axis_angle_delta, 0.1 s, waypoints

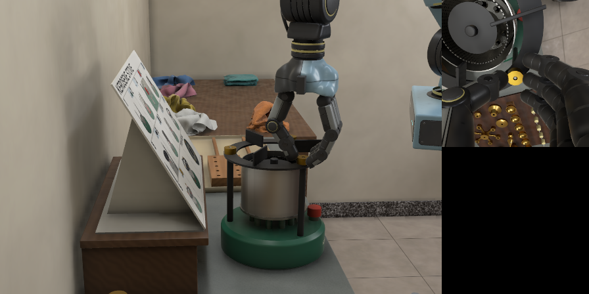R 381 502 1036, 0 0 -100, -100 3 0, 20, tips 0 -22 175, 30 18 177, 0 21 178, -30 19 177. Base. Camera 241 1598 1369, 25 -92 -29, -96 -27 0

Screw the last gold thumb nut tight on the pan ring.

position: -0.1 0.1 0.1; rotation: 0.00 0.00 -1.00 40.3; gripper: 0.3; thumb: 0.0 0.7 -0.3; index: 0.0 -0.3 -0.1; middle: 0.0 -0.5 -0.1; ring: 0.0 -0.3 -0.1
base: 0.0 0.0 0.0
